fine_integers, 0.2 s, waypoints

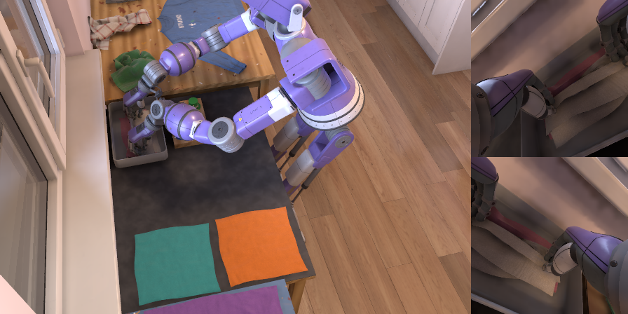R 614 -195 11, 0 0 -100, 100 -1 0, 5, tips 15 36 125, 21 57 125, 4 57 125, -13 57 122. L 611 -24 10, 1 0 -100, -100 1 -1, 5, tips 15 -37 124, 21 -57 125, 4 -57 125, -13 -58 122. Base. Camera 519 1186 1392, -14 -61 -78, -97 23 -1
61355,-19494,1060,22257,22138,46,547,1519,3630,12470,2089,5686,12550,407,5667,12510,-1260,5720,12202,61094,-2379,1030,-22052,22311,-42,487,1492,-3685,12421,2100,-5664,12516,399,-5680,12503,-1258,-5752,12184,0,0,0

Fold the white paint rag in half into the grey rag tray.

61359,-19496,871,22265,22141,43,526,1534,3641,12467,2083,5690,12593,398,5703,12585,-1261,5716,12205,61084,-2374,852,-22065,22311,-31,528,1504,-3657,12429,2096,-5725,12485,396,-5691,12519,-1258,-5743,12184,-6,1,0
